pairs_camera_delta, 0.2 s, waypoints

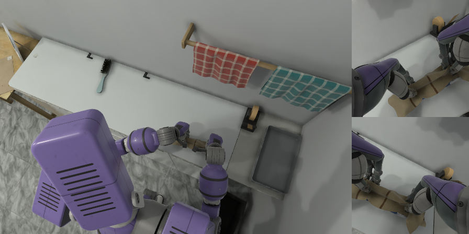R 159 144 1111, -14 41 90, 41 -80 43, 0, tips 15 34 125, 21 48 125, 4 48 125, -12 47 122. L 51 103 1136, 18 53 83, -40 81 -43, 11, tips 15 -29 125, 22 -53 126, 4 -56 124, -13 -54 121. Base. Camera 1965, -8 -36 -93

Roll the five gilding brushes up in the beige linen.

R: position x=+0 y=+2 z=+2 rotation rx=-2.7 ry=-1.1 rz=+0.6 thumb thumb_x=+1 thumb_y=+15 thumb_z=-5 index index_x=-1 index_y=-8 index_z=-3 middle middle_x=+0 middle_y=-2 middle_z=-1 ring ring_x=+0 ring_y=+0 ring_z=+0 | L: position x=-1 y=+2 z=+2 rotation rx=-2.7 ry=-1.0 rz=+0.9 grip=-10 thumb thumb_x=+1 thumb_y=-17 thumb_z=-5 index index_x=-2 index_y=+11 index_z=-4 middle middle_x=+0 middle_y=-1 middle_z=+0 ring ring_x=+0 ring_y=+0 ring_z=+0 | base forward=+0 left=+0 turn_left=+0.0
